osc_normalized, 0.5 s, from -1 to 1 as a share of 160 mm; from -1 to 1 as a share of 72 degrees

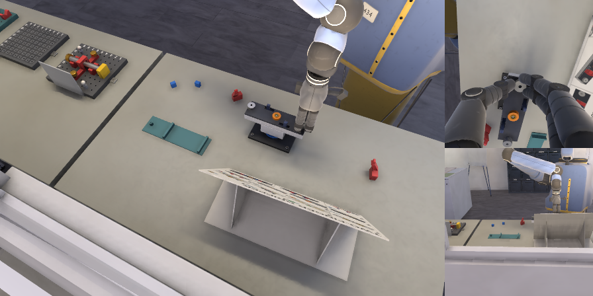R 572 74 969, 1 0 -100, 86 51 1, 9, tips 0 -18 175, 15 9 177, -15 18 179. Base. Camera 1089 376 1746, -29 -44 -85, -77 64 -6

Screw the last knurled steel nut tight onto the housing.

[0.003, -0.004, 0.001, 0.002, 0.000, -0.018, 0.83, 0.000, -0.187, 0.089, 0.000, 0.115, 0.052, 0.000, 0.207, 0.088, 0.000, 0.000, 0.000]
